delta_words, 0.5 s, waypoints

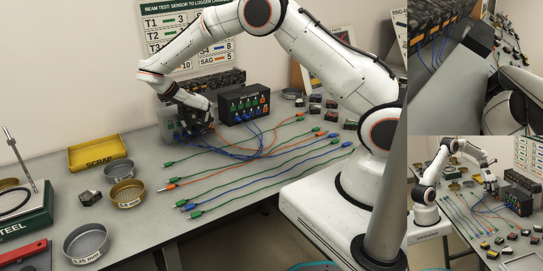R -74 492 929, -2 100 3, 94 1 34, 14, tips 20 49 176, 33 83 178, 9 85 177, -14 60 80, -31 60 72. Base. Camera 539, -4 49 87, 100 9 0

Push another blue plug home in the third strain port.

R right 2 down 4 near 9 ccw 1 open 2t501500501i501502499m500499500r500497514l501496512 B500500500
